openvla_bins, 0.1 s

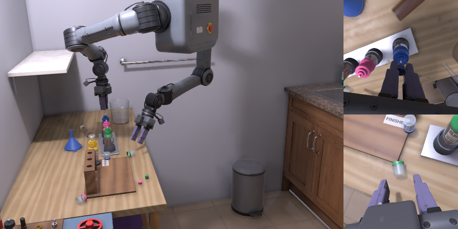R -169 122 1704, -40 91 -9, -66 -21 72, 46. L -364 -40 1890, 3 95 31, 31 -30 90, 14. Base. Camera 717, -3 -95 -31

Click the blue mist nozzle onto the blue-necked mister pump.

128 128 128 128 128 128 125 128 128 128 128 128 128 0 128 128 128
